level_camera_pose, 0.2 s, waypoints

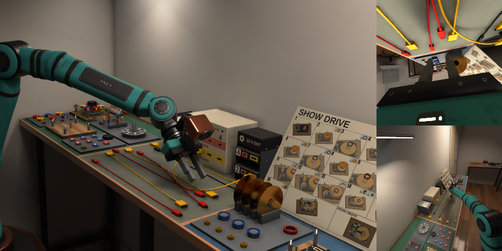R 42 505 1287, 48 67 -56, 76 -1 64, 30. Camera 576, 1 27 96, 100 -3 0
R511626572548567444576499564030

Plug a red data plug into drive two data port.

R512629565539566436585500552030
